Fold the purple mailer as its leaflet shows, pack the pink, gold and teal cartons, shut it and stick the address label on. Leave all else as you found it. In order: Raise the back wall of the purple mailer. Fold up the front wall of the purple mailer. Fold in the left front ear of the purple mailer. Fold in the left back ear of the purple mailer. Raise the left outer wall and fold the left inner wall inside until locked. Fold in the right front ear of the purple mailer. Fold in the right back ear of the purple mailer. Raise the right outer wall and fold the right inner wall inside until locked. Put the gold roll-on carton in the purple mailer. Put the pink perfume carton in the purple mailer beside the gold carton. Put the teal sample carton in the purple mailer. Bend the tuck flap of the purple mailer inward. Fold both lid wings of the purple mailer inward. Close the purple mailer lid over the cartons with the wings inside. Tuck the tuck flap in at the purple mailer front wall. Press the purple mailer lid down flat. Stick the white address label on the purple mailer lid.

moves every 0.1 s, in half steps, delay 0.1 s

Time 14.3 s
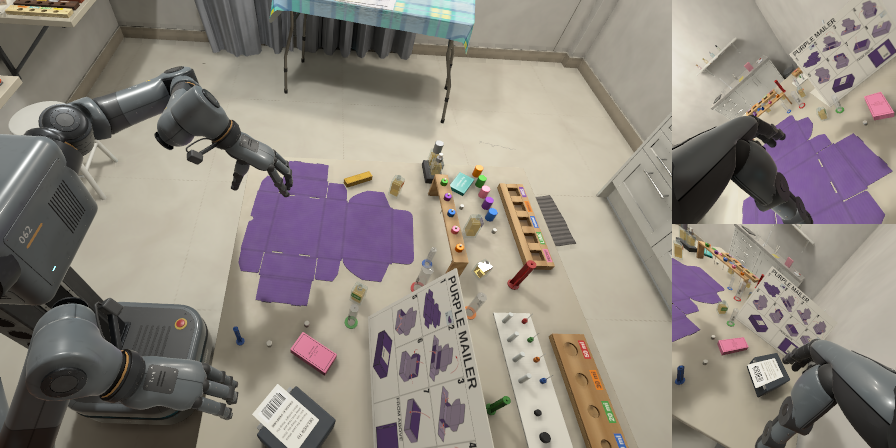C554 R454674289499600500600501498096t517487622i529606624m506607625r482607621e380693257 L467671400500600500400500502096t517513622i529394623m506393625r482393621e407660477

hold
R500494500 L500494500
R500480500e500482500 L500480500e500482500
R500464500e500464500 L500464500e500464500
R499452502e503454500 L498452499e500454500
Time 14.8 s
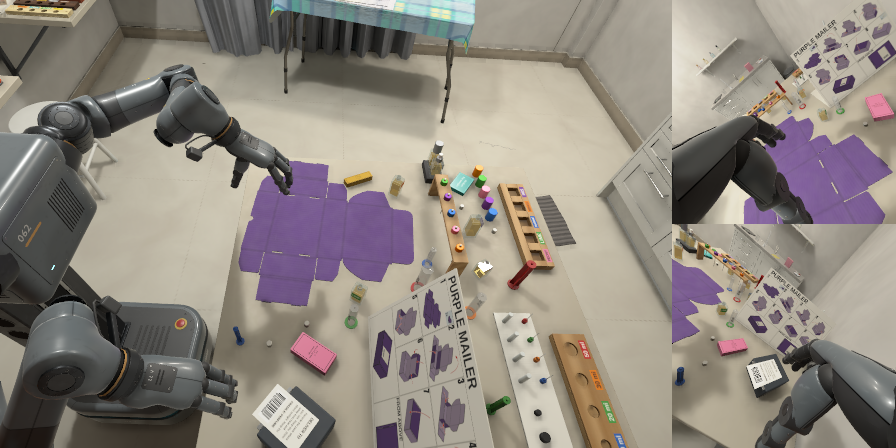C554 R454671289499600500600501498096t517487622i529606624m506607625r482607621e380692257 L467668400500600499400500502096t517513622i529394623m506393625r482393621e407659477

R497452500e503456500 L497452500e501456498
R500454500e503456500 L499454502e501458498
R500460500e500460500 L500460500e500460500
R500466500e497464500 L500466500e499462502
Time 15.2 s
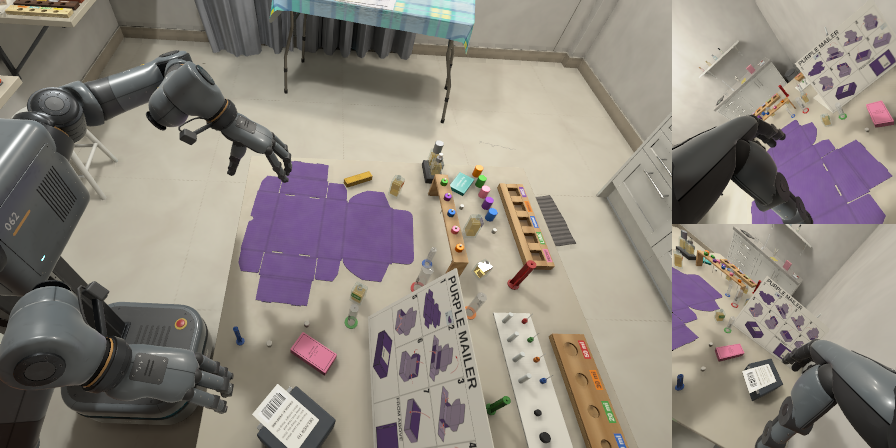C554 R454661289499600500600501498096t517487622i529606624m506607625r482607621e381682257 L467658400500600500400500502096t517513622i529394623m506393625r482393621e407649476

R500476500e492472501 L500478500e498470503
hold
hold
R500502500
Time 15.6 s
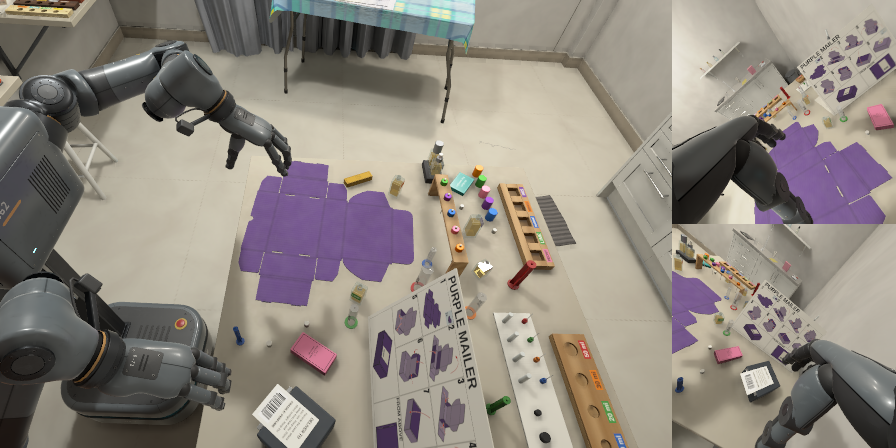C554 R454657289499600500600501498096t517487622i529606623m506607625r482607621e379676257 L467654400500600500400500502096t517513622i529394623m506393625r482393621e407643477

hold
hold
Lt500501500i500499500
Lt500506498i501493497m500496498r500499499
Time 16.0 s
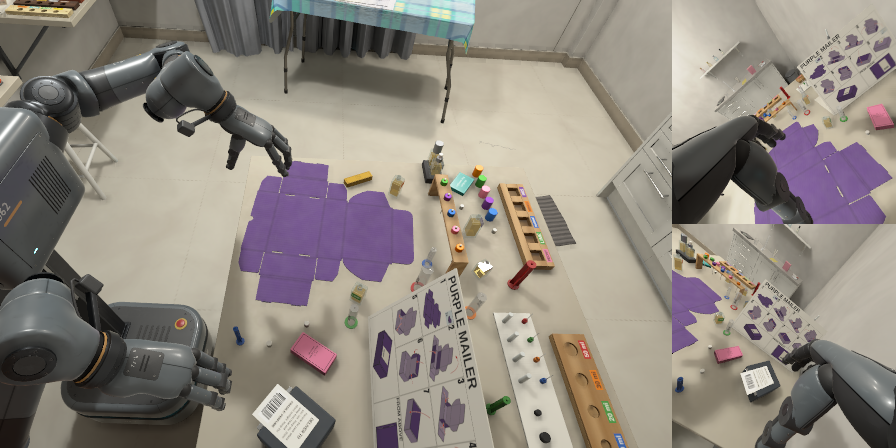C554 R454657289499600500600501498096t517487622i529606623m506607625r482607621e379676257 L467654399500600500400500502096t517513622i529394623m506393625r482393621e407643477

Lt500514493i502484491m500489494r499492496
Lt500519488i502479485m500481487r499488493
Lt500519487i502482486m500481486r498481486
Lr499486489
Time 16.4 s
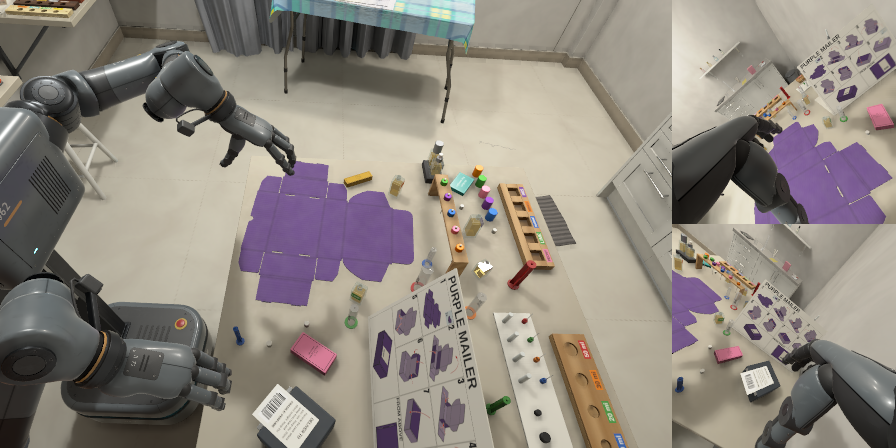C554 R454657289499600500600501498096t517487622i529606623m506607625r482607621e380676257 L467654399500600500400500502096t517525616i530381617m506383619r481386618e407643477

Lt500506495i501495494m500493494
Lr499494495
hold
hold
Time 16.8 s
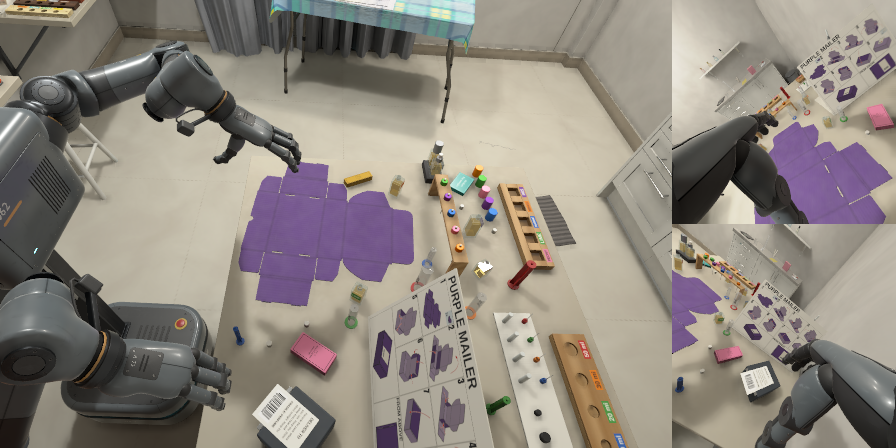C554 R454657289499600500600501498096t517487622i529606623m506607625r482607621e380676257 L467654399500600499400500502096t517536607i532371607m506369608r480371605e407643477

Rt500496499i501505498m500502499r500501500
Rt500488495i501513493m500509495r499506497 Lt500501499
Rt500481489i502519487m500517489r499512493
Rt500480487i502519486m500519487r498519486
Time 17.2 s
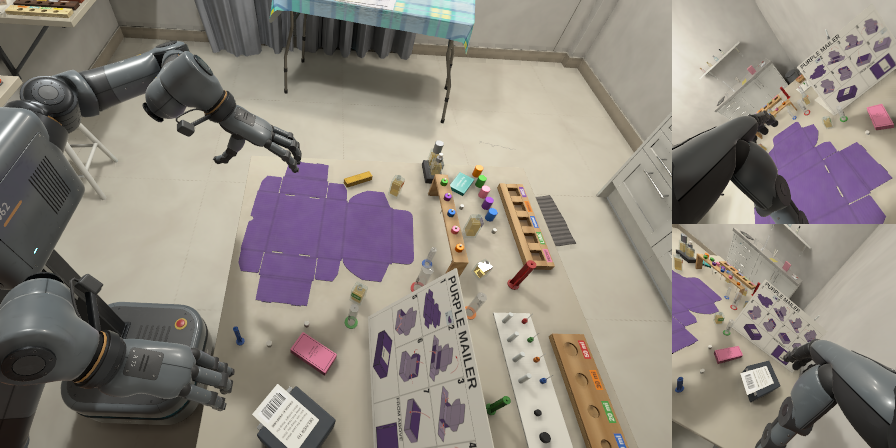C554 R454657289499600500600501498096t517481619i530613621m506612622r482610620e380676257 L467654399500600500400500502096t517537607i532371606m506369608r480369604e407643477

Rt500486489m500512490
Rt500493493i501507492m500509492r499509493
Ri500503497r499507494
hold
